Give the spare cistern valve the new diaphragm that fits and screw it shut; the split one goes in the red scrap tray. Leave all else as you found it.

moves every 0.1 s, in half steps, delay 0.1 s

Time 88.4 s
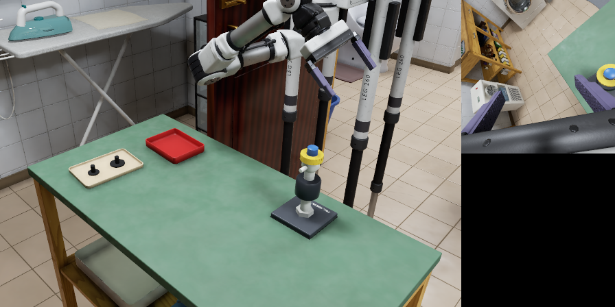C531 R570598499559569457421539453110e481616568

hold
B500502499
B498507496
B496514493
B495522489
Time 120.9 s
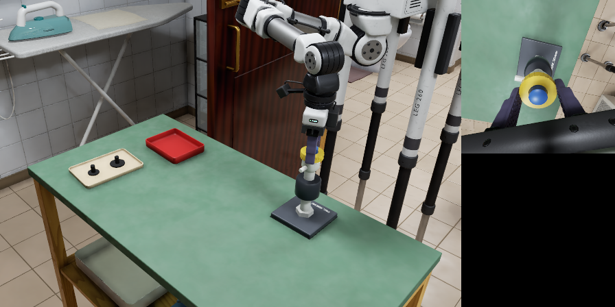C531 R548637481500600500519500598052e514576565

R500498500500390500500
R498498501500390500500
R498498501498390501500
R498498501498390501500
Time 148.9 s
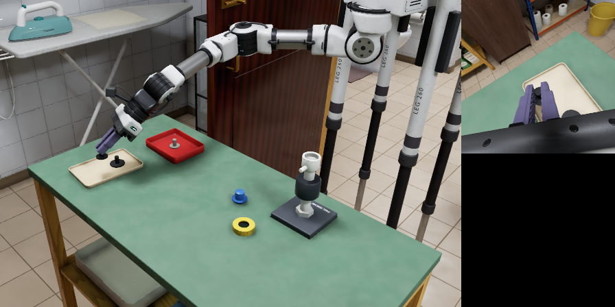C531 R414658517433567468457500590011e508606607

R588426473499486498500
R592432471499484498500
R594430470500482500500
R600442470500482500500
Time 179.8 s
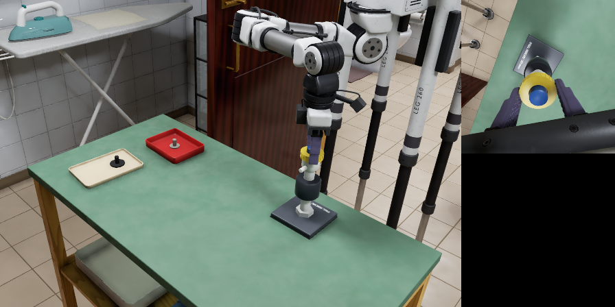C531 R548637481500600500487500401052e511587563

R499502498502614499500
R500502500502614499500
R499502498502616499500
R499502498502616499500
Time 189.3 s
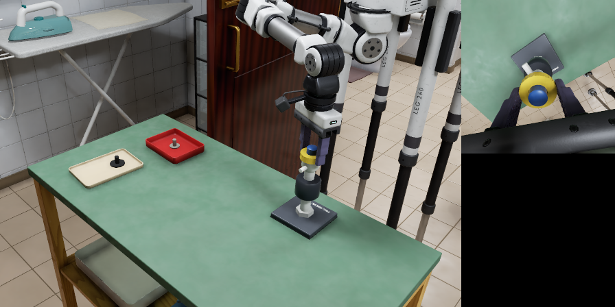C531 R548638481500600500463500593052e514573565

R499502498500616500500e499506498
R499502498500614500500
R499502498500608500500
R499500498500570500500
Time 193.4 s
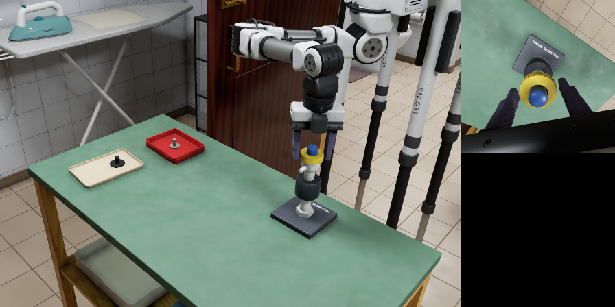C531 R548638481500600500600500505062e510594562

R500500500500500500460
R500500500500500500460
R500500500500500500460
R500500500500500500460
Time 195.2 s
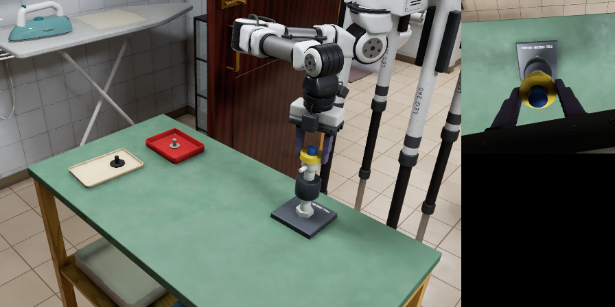C531 R548638481500600500579500439052e510592563

R500502500502608499500
R500502500500608500500
R500502500500608500500
R500502500500608500500
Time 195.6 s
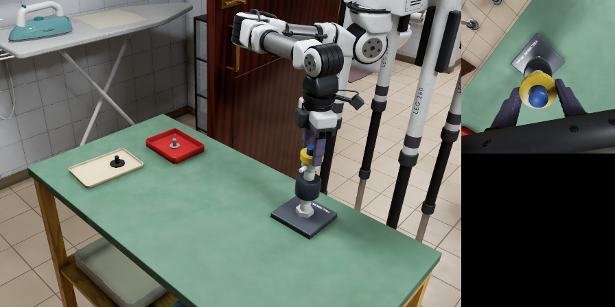C531 R548638481500600500515500401052e511588563

R500502500502610499500
R500504500502610499500
R500504500502608499500
R499504498502608499500
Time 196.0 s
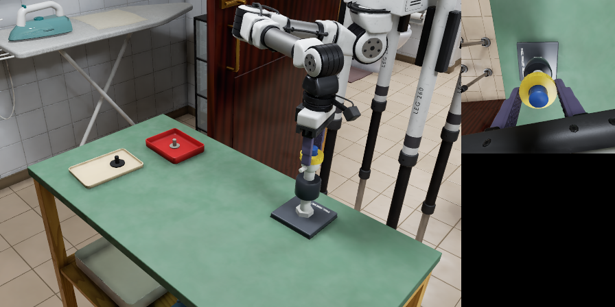C531 R548638481500600500442500418052e511584564

R499504498502608499500e503486501
R499504498502610499500
R499504498500610500500
R499504498500608500500
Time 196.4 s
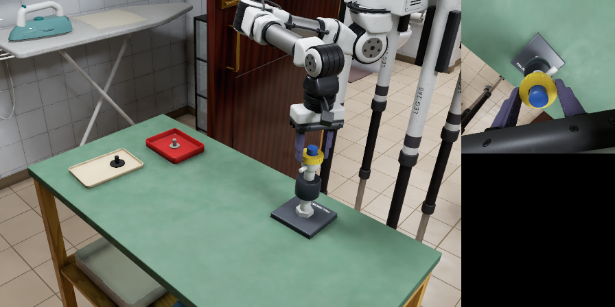C531 R548638481500600500402500481052e512580564

R499504498499608498500
R499504498499608498500
R499504498499610498500
R499504498499610498500
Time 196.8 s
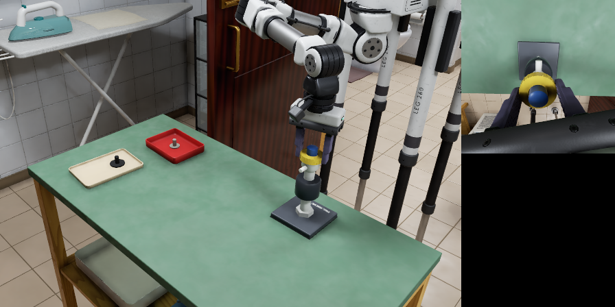C531 R548638481500600500416500554052e514575565

R499504498499604498500e499506498
R499504498499576498500e493520499
R499504498499546498500
R499504498500530500500
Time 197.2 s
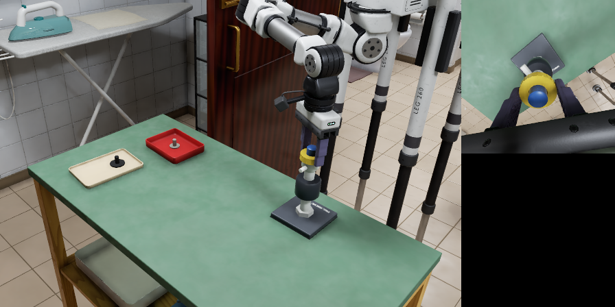C531 R548638481500600500464500593052e514574565

R499504498500528500500
R499504498500528500500
R499504498500526500500
R499504498500528500500
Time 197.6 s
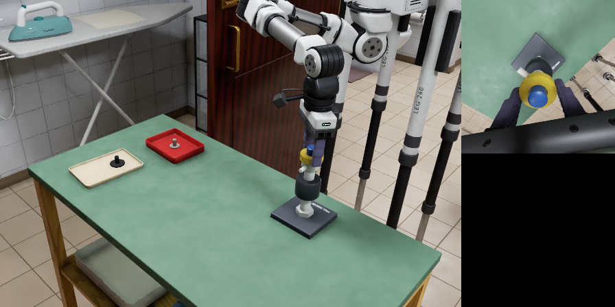C531 R548638481500600500483500598052e514572565

R499504498500526500500
R501504497500518500500
hold
hold
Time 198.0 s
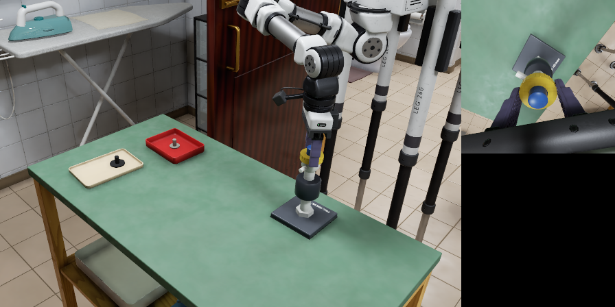C531 R548639481500600500497500600052e515571565

R500504500499516498500e497506503
R500504500499530498500e494514502
R500504500500526500500
hold
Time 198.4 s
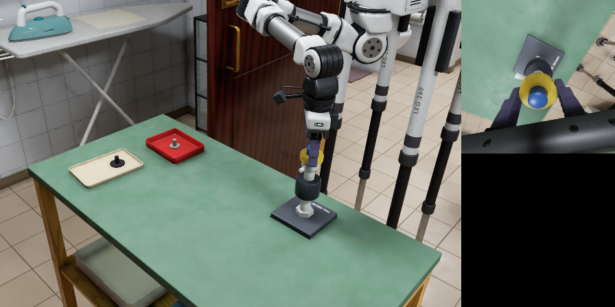C531 R548639481500600500508500600052e514572565

hold
R500500500500500500500
hold
hold
hold
R500500500500500500519
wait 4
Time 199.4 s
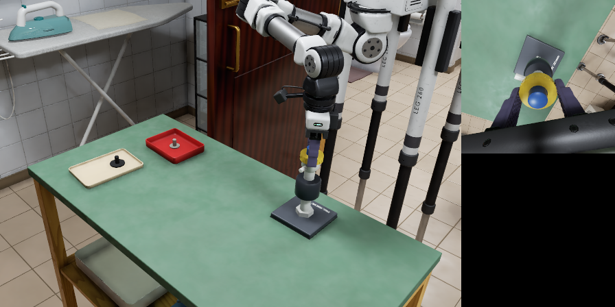C531 R548639481500600500510500600052e514572565

hold
hold
R500484500500502500500
R500462500e500496504
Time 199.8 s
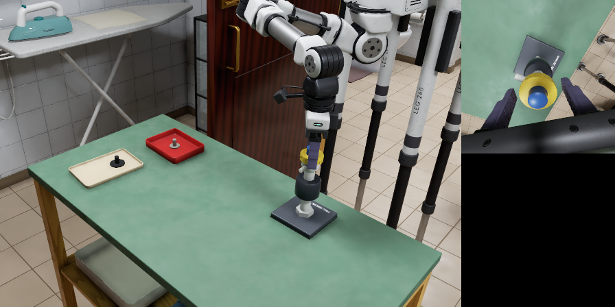C531 R548638481500600500510500600071e514572565

R496450502501496506500e499502498
R494454502500488515500e505494491
R494460502501480523500e510486487
R497464503501476528529e509490485
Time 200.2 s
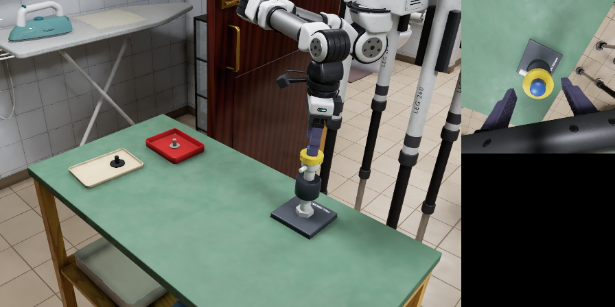C531 R547629481493600500505500600071e515571565

R498466505499476529500e509488490
R497468508499476529500
R498468512498476529500
R501468513497476528500e508478508
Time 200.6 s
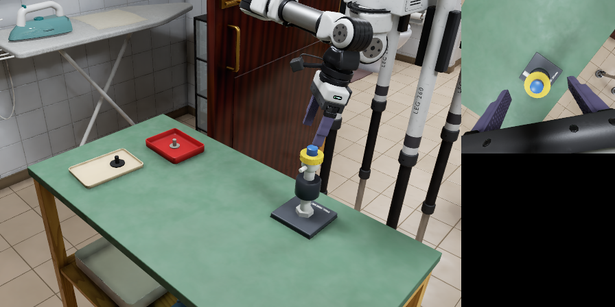C531 R546622482473596497488500599096e517568563

R501468513495476528500e499496507
R502470514494476527500e500496509
R504472514492478527500e503484516
R504472514491480526500
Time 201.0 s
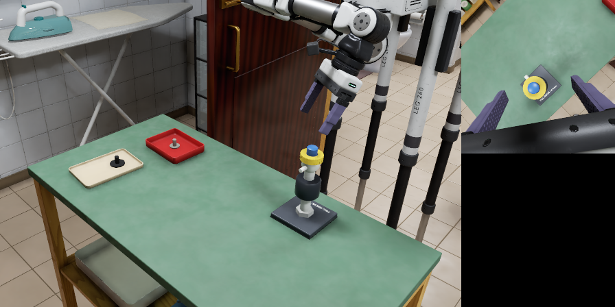C531 R547616485457589487471500596100e517565565

R502478510494482520500
R501484506495488513500
R502492504499494507500
hold
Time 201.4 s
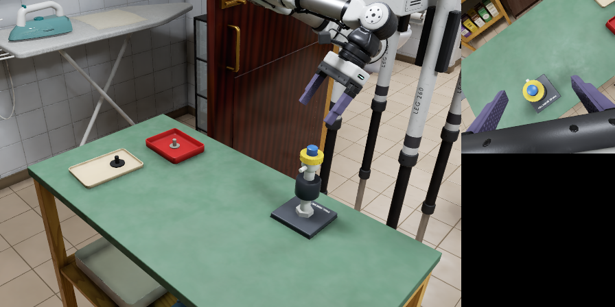C531 R547612487448582477461500592100e518561569

hold
R500500500
hold
hold
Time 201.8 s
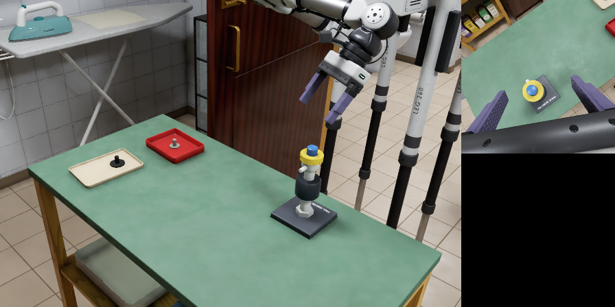C531 R547611487447582478460499592100e519560569

hold
hold
hold
hold
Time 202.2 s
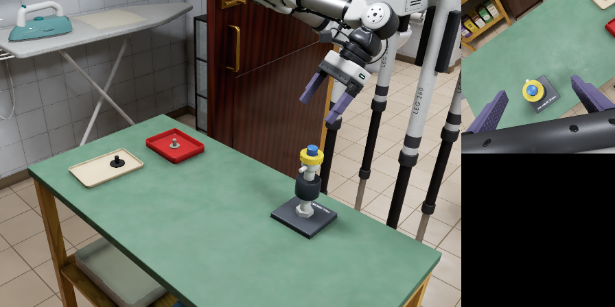C531 R547611487447582478461499592100e519560569

hold
hold
hold
hold
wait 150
done
